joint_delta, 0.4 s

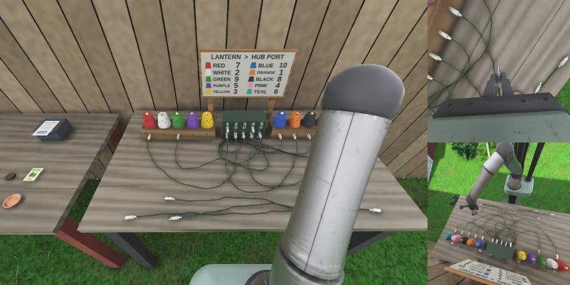R joints 14 32 -24 103 13 34 11, 504 -325 118, 15 -21 -97, -81 -59 1, 12. Torso joints 490. Base. Head 0 46. Camera 13 150 703, 70 0 -72, 0 -100 0

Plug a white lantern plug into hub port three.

R431479542508474502482489 B500500500
